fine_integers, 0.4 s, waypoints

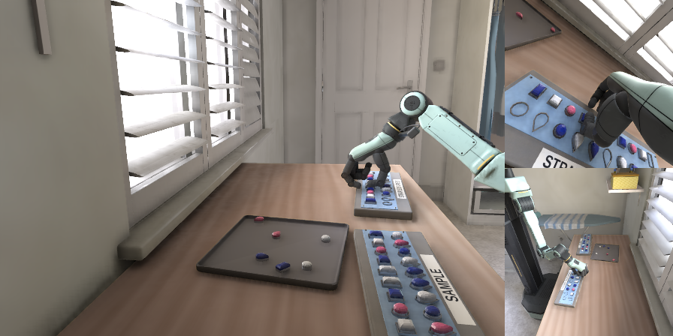R 553 -230 31, 0 0 -100, 100 0 0, 3, tips 22 41 124, 24 74 131, 8 52 89, -14 49 80. Base. Camera 534 832 333, 31 -93 -22, -95 -31 -3
55300,-23037,3128,22227,22200,3,340,2206,4065,12448,2388,7412,13053,806,5218,8931,-1361,4868,7951,0,0,0

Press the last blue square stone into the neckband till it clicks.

55021,-23016,411,22266,22223,-4,762,2290,3611,13180,2340,7372,13039,810,5227,8961,-1360,4867,7964,3,0,-1
